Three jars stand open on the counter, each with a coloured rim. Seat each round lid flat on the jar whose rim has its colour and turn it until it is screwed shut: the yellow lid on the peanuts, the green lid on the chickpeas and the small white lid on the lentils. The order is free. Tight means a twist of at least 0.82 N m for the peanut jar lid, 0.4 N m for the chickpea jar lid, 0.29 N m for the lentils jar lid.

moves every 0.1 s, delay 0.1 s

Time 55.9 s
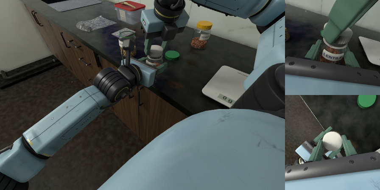C547 R509561352488594532593500537049e587532338 L512575355559521578579500439059e432572255

R500503501
R500502501
hold
hold
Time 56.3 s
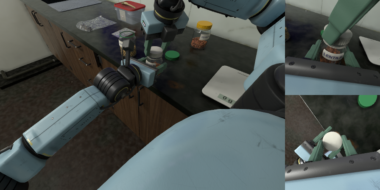C547 R509562352487594531593500537049e587533338 L512575355559521578580500439059e432572255

hold
R500501500500500500515
hold
hold
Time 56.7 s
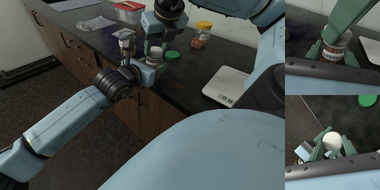C547 R509563352487594531593500537057e587533337 L512575355560521578579500439059e432572255

hold
hold
R500500501497500499500
R500500501493499497500
R500500500488496494500
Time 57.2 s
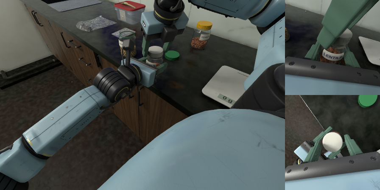C547 R509563352488595530593500537064e587533338 L512575355559521578579500439059e432572255

R500501500484491491500
R500501500484481490500e486496508
R500501500487470491500
R500500500492462494500
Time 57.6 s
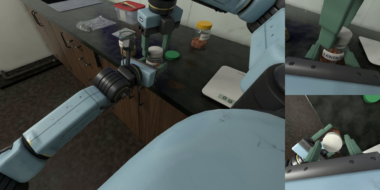C547 R509563352496600508586499551064e581532341 L512575355559521578579500439059e432573255

R500501500497460497500
R501500500499468499500
R501500499500478500500
R500500500500489500500
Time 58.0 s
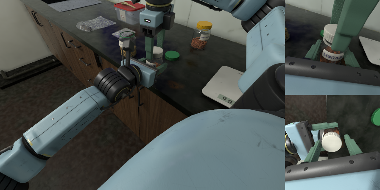C547 R509564352500600500548500588064e579532342 L512575355559521578579500439059e432573255

hold
hold
hold
R500500500500500500460
R500500500500500500460
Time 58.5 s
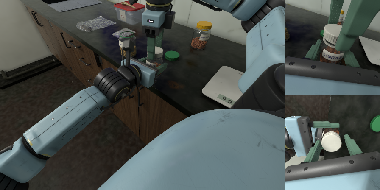C547 R509564352500600500539500592064e579532342 L512575355559521578579500439059e432573255

R500500500500500500460
R500500501501501500490
R500501501501501500490
R500502501500500500490
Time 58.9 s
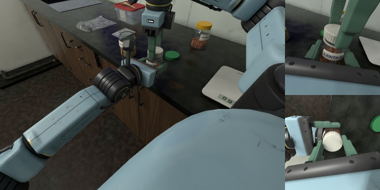C547 R509564352500600500539500592050e579532342 L512575355559521578579500439059e432572255

R501502501500512500500
R501502501501533500500
R501502501501548500500
R500502501501553500500
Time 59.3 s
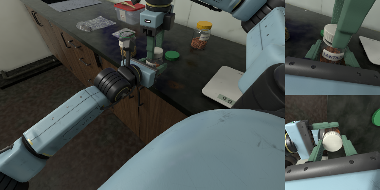C547 R509564352500600499558501581050e579533342 L512576355559521578579500439059e432572255

R500502501501554500500
R500501501501554501500e502497498
R500502501501554501500
R500502501501554501500
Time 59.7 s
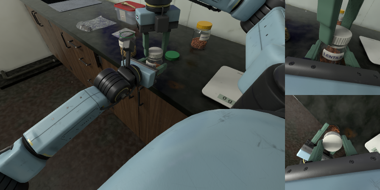C547 R509564352501600499599499517050e579532342 L512576355559521578579501439059e432572255

R499502501502554501500
R499502501502554502500
R499502501502554502500
R499502501503554501500
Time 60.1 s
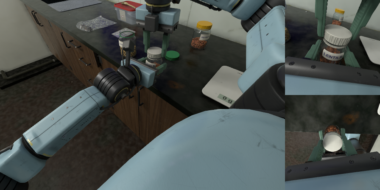C547 R510564352501600498581498442050e579532342 L512576355559521578579502439059e432573255

R499502501503554501500
R499502501503554501500e503498498
R499502502503554501500
R499502502503555501500
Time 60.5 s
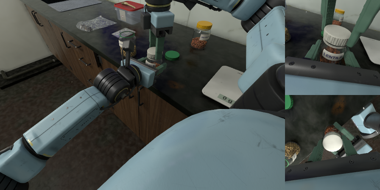C547 R510564352501600497516497401050e579532342 L512576355559520578580502439059e432573255

R500502502504555501500
R500502502504554501500
R500502502503554500500
R500502503503554500500
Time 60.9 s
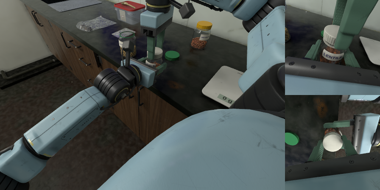C547 R509564351500600498441498419050e579532342 L512576355559520578580501439059e432573255

R500502503503554499500e501497499
R500502503502555499500
R500502502502555499500
R500502503502554499500
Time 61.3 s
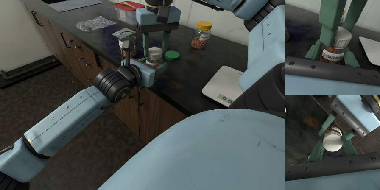C547 R509565351499600498401499485050e580531342 L512576355559521578580499439059e432573255

R501502502502543499500
R501502503502523499500
hold
hold
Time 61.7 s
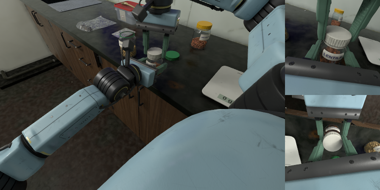C547 R509565351499600499408500540050e580531342 L512576355560521577579499438059e432571255

L500499499501499501537
hold
hold
hold
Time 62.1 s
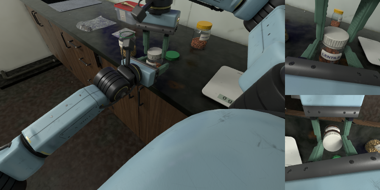C547 R509565352500600500409500542050e580531342 L512575355560521577579500438077e432571255

hold
hold
hold
R503499504
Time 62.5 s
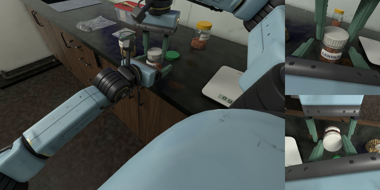C547 R509565352500600500410500543050e580531342 L512575355560521578579500439096e432572255

R506499509
R510498517 L500500500
R510497525
R501497531
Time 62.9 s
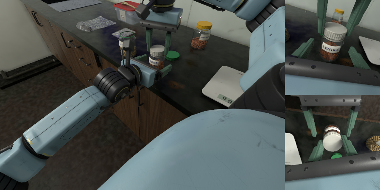C547 R513565358500600500409500543050e581532341 L512575355560521578579500439096e432572255

R488498534
R473503534500500500500e471496514
R465508532e465496515
R469514525e469499512
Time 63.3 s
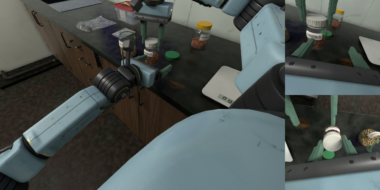C547 R506565372500600499410501543050e574531345 L512575355560521578579500439096e432572255

R477519516
R488519508
R495515503
R499510501
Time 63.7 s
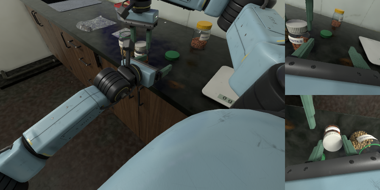C547 R498573378500600500410500543050e564532348 L512575355560521578579500439096e432572255

R499506500
hold
hold
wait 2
R500501500500500500517
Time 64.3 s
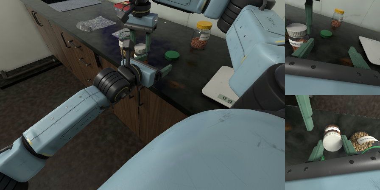C547 R498575378500600500410500543050e564533348 L512575355560521578579500439096e432572255

hold
hold
hold
R500497500 L499499500
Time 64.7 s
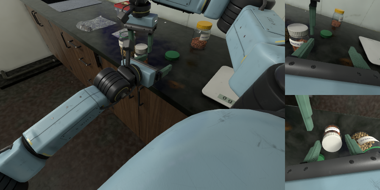C547 R498575378500600500410500543067e564533348 L512575355560521578579500439096e432572255

R500492500 L499496500
R499484501500495500500 L498494501
R498476503500487500500 L498494501
R495472507500475500500 L498496501
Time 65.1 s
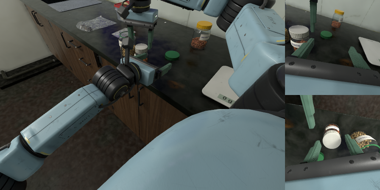C547 R497570379500600500407500538067e564532349 L511574355560521578579500439096e432571255

R492473512500462500500 L499498500
R490476515500452500500
R488479517500446499500
R486484520500444499500e475487502
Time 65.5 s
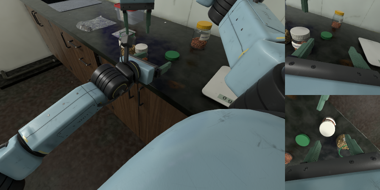C547 R494559384500600500402500479067e557528350 L511573355560521578579500439096e431571255

R484491522500443500500
R484495523501443500500
R483498524501444500500
R483499524500447500500
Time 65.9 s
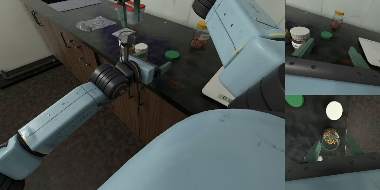C547 R487555393500600500450500413067e545524351 L511573355560521578579500439096e431571255

R484500523500450500500
R487500519501458500500
R491500513501470500500
R495500508501482500500
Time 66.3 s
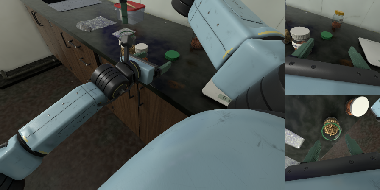C547 R481555402500600500515500401067e531521350 L511573355560521578579500439096e431571255

hold
hold
R500500500500500500500
hold
hold
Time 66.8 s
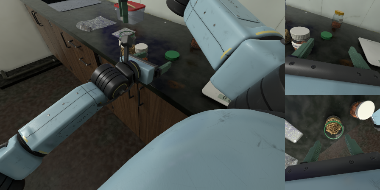C547 R480555404500600500526500403067e527520349 L511573355560521578579500439096e431571255

R501506499500500500521
R502513498
R504520498
R505524498
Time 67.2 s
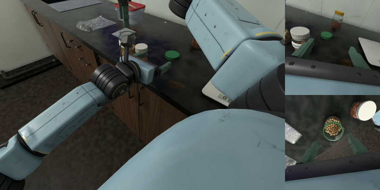C547 R481559403500600500526500403087e529522350 L511573355560521578579500439096e431571255

R503525498
R502521499
R501514500
R500508500
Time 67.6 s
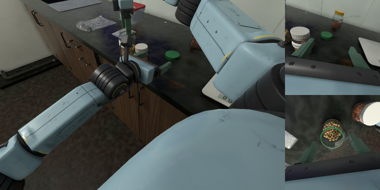C547 R482568403500600500526500403088e534527351 L511573355560521578579500439096e431571255

hold
R500501500
hold
hold
R500500500500500500460 L500500500500500500514
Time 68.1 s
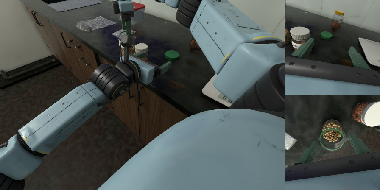C547 R482570403500600500526500403088e535528351 L511573355560521578579500439096e431571255

R500500500500500500460
R500500500500500500460
R500500500500500500460
R500500500500500500460
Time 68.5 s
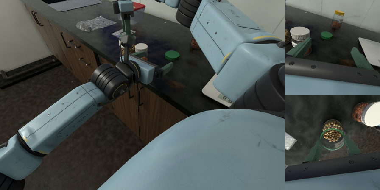C547 R482570403500600500526500403060e535528351 L511573355560521578579500439110e431571255

R500500500500500500490
R500499500500500500490
R500494500500500500490
R500485500
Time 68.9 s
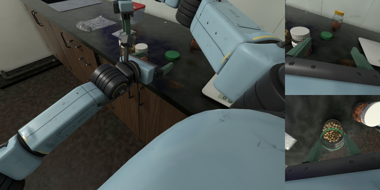C547 R482570402500600500526500403060e535528351 L511573355560521578579500439110e431571255

R500471500
R500458499
R503451496
R508450491
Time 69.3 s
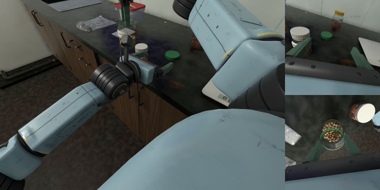C547 R483556402500600500526500403060e532523350 L511573355560521578579500439110e431571255

R518461481e525479497
R526475470e547484498
R535489461e561489495
R539498455e565495491
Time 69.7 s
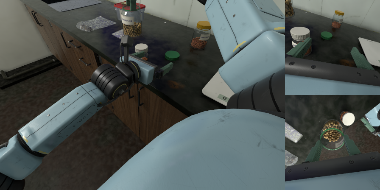C547 R491541393500600501526501403060e541514349 L511573355560521578579500439110e431571255

R541502451e560505490
R542503451e555512488
R538509456499501499500e546518488
R532517462e539520488
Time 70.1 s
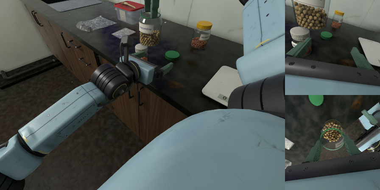C547 R508542373499600500526501403060e567515345 L511573355560521578579500439110e431571255

R521529473
R510539482
R500540486
R492532485
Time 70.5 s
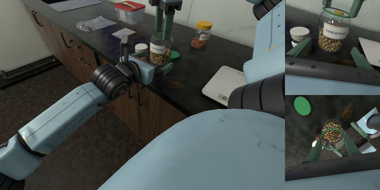C547 R515555362500600500525500403059e581524340 L511573355560521578579500439110e431571255

R487519482
R486509481
R488503485
R492501490
